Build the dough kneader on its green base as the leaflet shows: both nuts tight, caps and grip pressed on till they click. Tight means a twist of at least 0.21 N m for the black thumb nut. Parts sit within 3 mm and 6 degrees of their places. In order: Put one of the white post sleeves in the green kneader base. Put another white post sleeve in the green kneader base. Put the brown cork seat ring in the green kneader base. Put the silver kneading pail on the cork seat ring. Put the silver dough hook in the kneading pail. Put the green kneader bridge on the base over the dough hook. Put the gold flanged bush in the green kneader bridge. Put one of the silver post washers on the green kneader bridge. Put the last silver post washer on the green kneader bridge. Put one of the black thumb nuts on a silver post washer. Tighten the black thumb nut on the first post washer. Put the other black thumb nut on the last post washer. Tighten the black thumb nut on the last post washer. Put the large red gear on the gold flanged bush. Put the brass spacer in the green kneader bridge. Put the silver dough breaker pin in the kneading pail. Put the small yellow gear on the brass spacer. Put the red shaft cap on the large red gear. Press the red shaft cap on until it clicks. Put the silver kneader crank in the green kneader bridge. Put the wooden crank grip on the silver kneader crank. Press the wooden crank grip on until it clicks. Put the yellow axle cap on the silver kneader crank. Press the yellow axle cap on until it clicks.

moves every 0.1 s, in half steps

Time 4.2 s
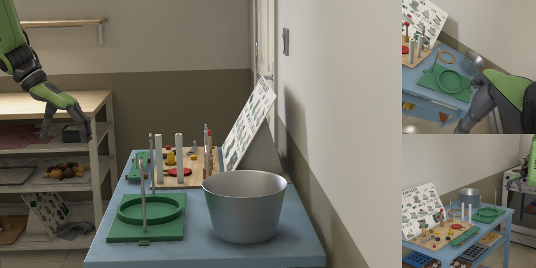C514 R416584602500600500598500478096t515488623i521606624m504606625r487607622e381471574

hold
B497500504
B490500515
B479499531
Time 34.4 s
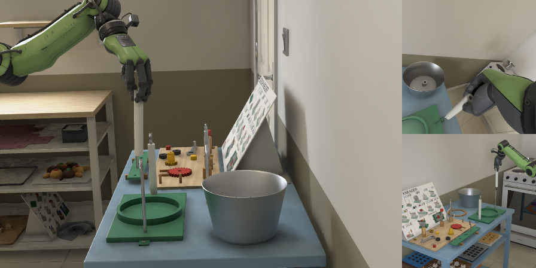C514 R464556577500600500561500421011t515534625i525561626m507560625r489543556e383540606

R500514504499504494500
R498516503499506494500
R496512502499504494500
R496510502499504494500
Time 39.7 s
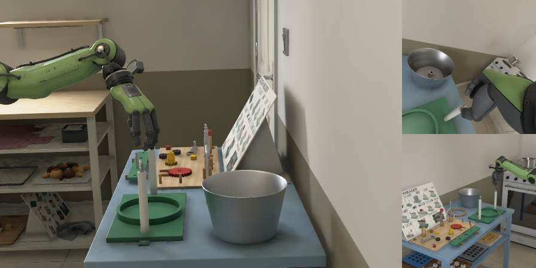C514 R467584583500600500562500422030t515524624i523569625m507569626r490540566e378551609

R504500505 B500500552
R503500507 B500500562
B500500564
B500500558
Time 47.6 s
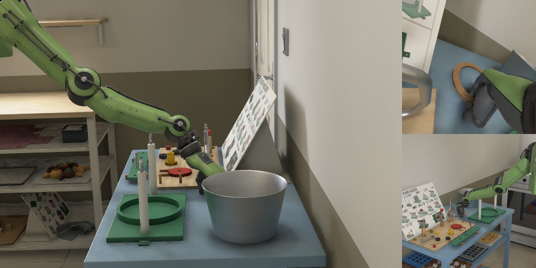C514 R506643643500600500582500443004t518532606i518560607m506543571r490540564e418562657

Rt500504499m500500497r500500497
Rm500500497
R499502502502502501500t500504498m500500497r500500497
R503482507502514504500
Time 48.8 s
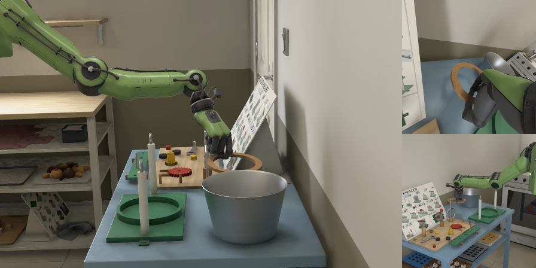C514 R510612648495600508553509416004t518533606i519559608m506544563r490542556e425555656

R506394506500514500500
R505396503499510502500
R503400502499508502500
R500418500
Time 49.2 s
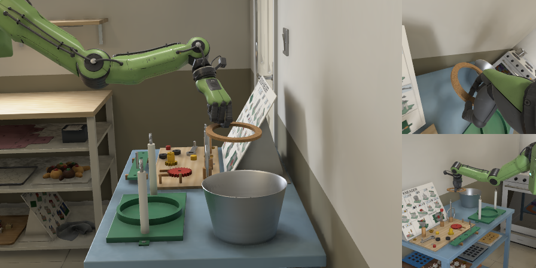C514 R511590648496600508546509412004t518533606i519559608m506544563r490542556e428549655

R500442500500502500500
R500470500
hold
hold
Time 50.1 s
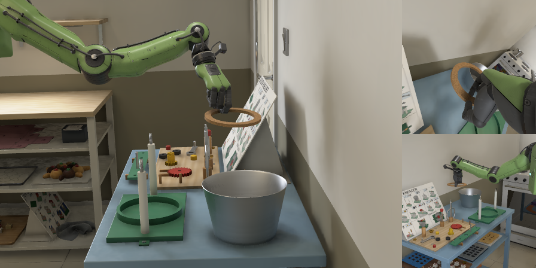C514 R511583646496600508544509411004t518533606i519559608m506544563r490542556e429547654

R498498496 B493500464
B491500449
B488501438
R499500497 B486501430
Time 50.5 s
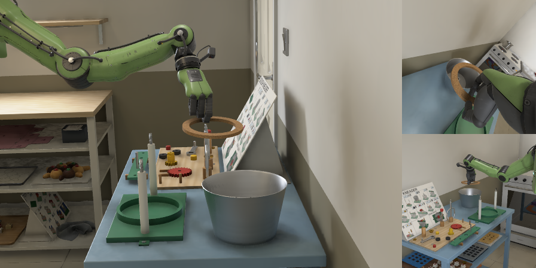C514 R497583616497600508531509405004t518533606i519559608m506544563r490542556e419547638

B485501424
R498498499500502500500 B485501422
B485501422
R499498502500500500500 B486501427
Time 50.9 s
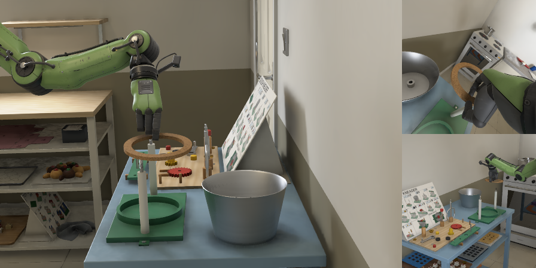C514 R468583577499600509508509401004t518533606i519559608m506544563r490542556e397547616

B487501434
B489501444
B491501457
R502500504 B494500472
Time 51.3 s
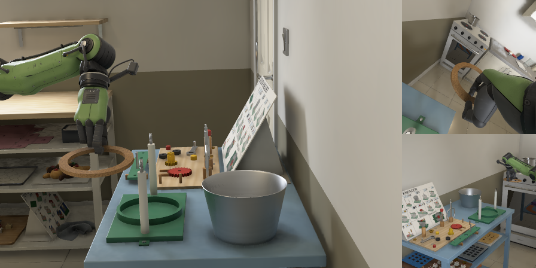C514 R444582554501600509494509401004t518533606i519559608m506544563r490542556e378547602

B497500487
R504500505
hold
hold
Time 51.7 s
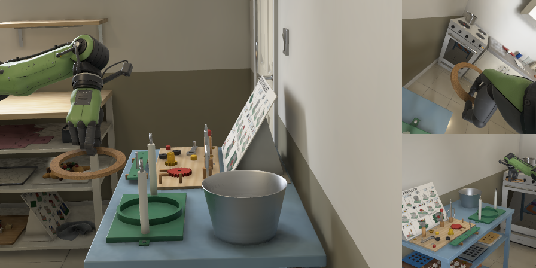C514 R442582553501600509493509401004t518533606i519559608m506544563r490542556e375547600

R497500501
hold
hold
hold
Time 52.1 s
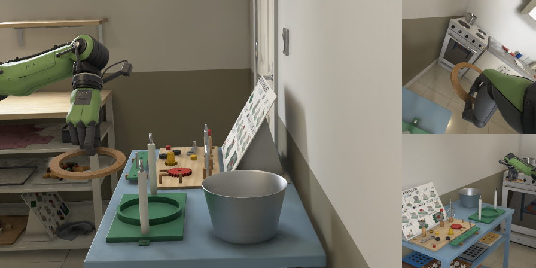C514 R442582553501600509493509401004t518533606i519559608m506544563r490542556e375547600

R509494520500494500500
R515488540500486500500
R522490566500476500500
R527494584500470500500
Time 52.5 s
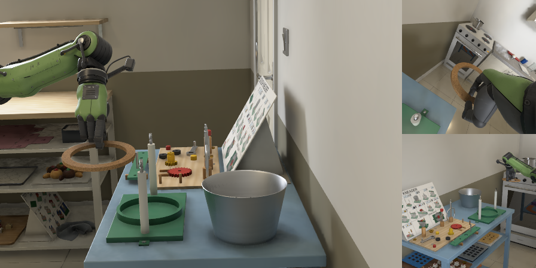C514 R446581563500600509505509401004t518533606i519559608m506544563r490542556e375550603

R528498594500464500500
R525500594500462500500t501503499m500501500r500501500
R522500592500462500500
R518500590502464501500
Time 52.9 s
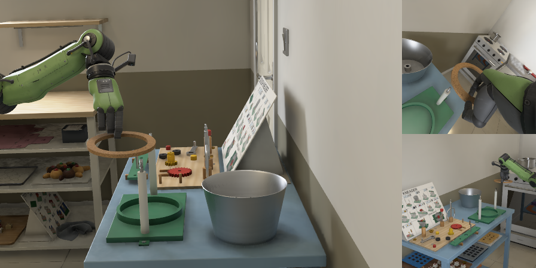C514 R450581582497600508531508405005t518533607i519559608m506545563r490543555e374557609

R514500590502464501500
R511500590500462500500
R507502590500462500500
R503506588500464500500
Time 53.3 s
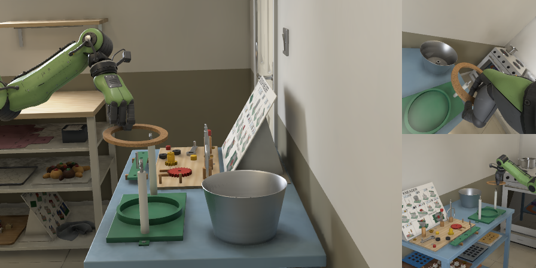C514 R451581600495600507556509417005t518533607i519559608m506545563r490543555e373563616

R503520585502464501500
R500538581502464501500
R500564567500468500500
R499584549500474500500
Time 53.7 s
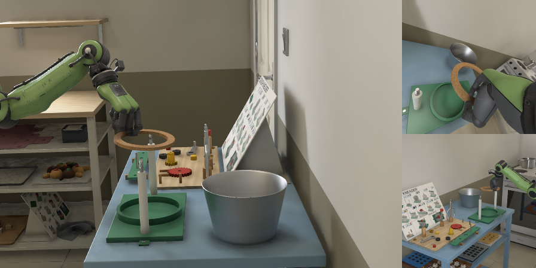C514 R451591615493600506574509433005t518533607i519559608m506545563r490543555e370570624

R499598528500480500500
R500604512501486498500
R497608501501490498500
R497608498500492500500
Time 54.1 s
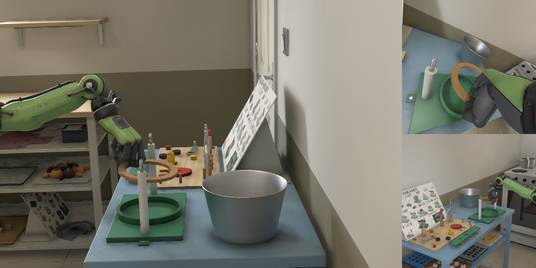C514 R451613617492600505580509441005t518533607i519559608m506545563r490543555e362576628

R497596498500492500500
R497580498500492500500
R497556498
R499536497499496497500
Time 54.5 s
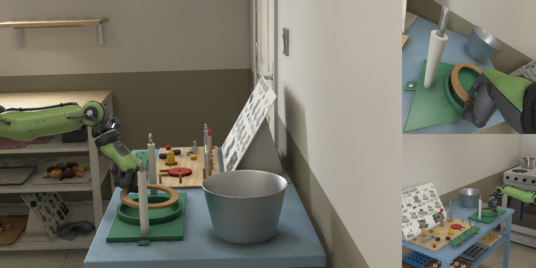C514 R450628617492600505583510445005t518533607i519559608m506545563r490543555e359578630

R501516498
hold
hold
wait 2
R498506499502502501500
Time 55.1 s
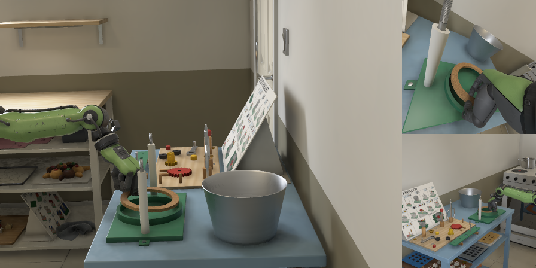C514 R450629617493600505583509446005t518533607i519559608m506545563r490543555e359579630

R498514496502504504500
R499516497502504504500
R500516500
R502516501501502503500
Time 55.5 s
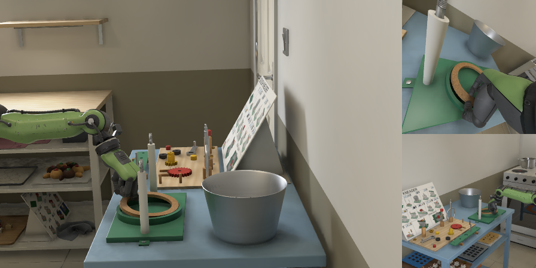C514 R450633616491599507582511444005t518533607i519559608m506545563r490543555e360578631

R502514501501502503500
R502508501
R500504500500500500500
R498500499
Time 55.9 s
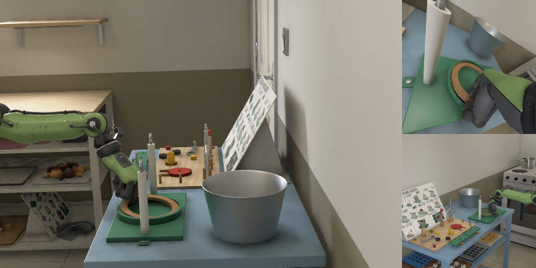C514 R450634616490599507582513444005t518533607i519559608m506545563r490543555e361578631

hold
Ri500497498
Rt500501500i500499500
Rt500499500i500501500
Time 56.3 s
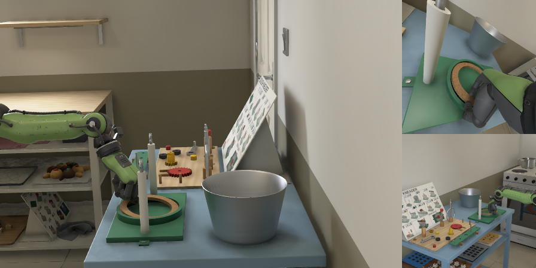C514 R450634616490599507582513444005t518532607i518560608m506545563r490543555e361578631

Rt500497500i500502500
Rt500496501i500503500
Rt500495500i500504500
Ri499505500m500499505r500498504
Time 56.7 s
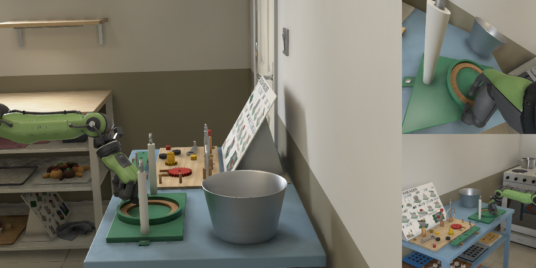C514 R450634616490599507582513444012t518527607i518564608m506545563r490543556e361578631

Rm500500506r500497506
Rm500500506r500498507
Rt499500500m500500506r500499506
Rm500499505r500500504
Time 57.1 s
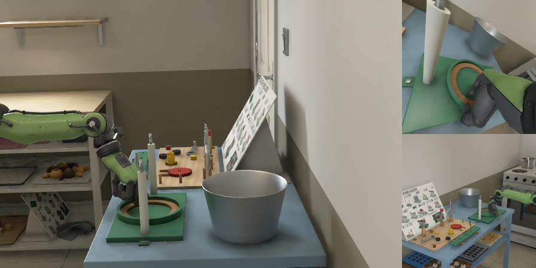C514 R450634616490599507582513444014t518526607i517566608m506544571r490540564e361578631

Rm500499504r500500503
hold
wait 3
R500496500
R497482501498498496500
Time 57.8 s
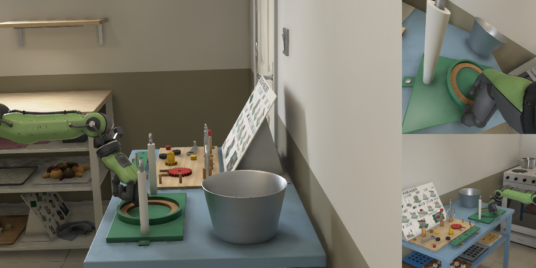C514 R450634616490599507582513444014t517526607i517567608m506544574r490541566e361578631

R496464500495496492500
R497444498493492488500
R500430496490492486500
R517426492493496488500
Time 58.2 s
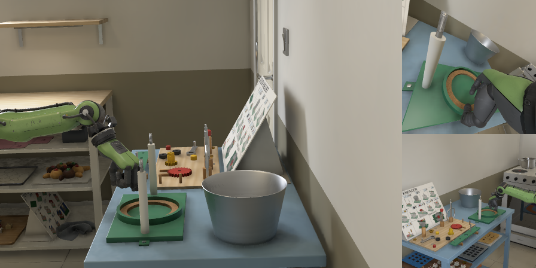C514 R450623615497600502585503447014t517526607i517567608m506544574r490541566e356579628

R534432488496500495500
R544452488498502499500
R539476487
R523492491
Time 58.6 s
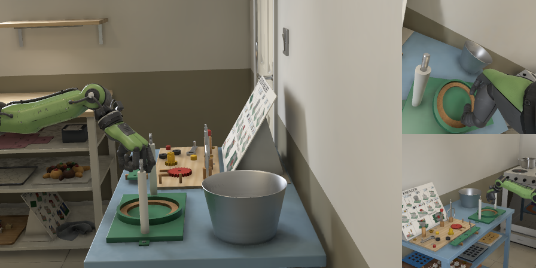C514 R457613613500600500584500446014t517526607i517567608m506544574r490541566e363576627

hold
hold
hold
B501500500
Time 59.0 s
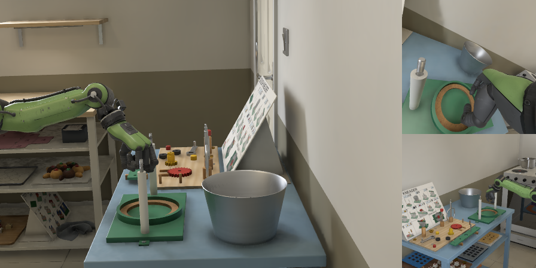C514 R458613612500600500584500446014t517526607i517567608m506544574r490541566e364575627

B509500502
B522500506
B538500511
R511506502 B550501515
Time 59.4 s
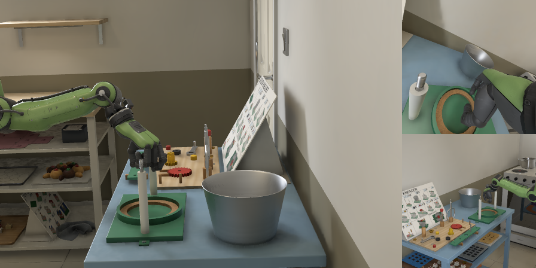C514 R466612614500600500585500447014t517526607i517567608m506544574r490541566e373575628

B557501517
R504502500500500500500 B557501516
B552501513
B541501511
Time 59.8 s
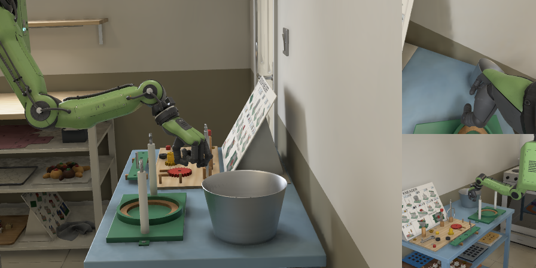C514 R495613623500600500587500451014t517526607i517567608m506544574r490541566e399575632

B527500507
hold
hold
hold
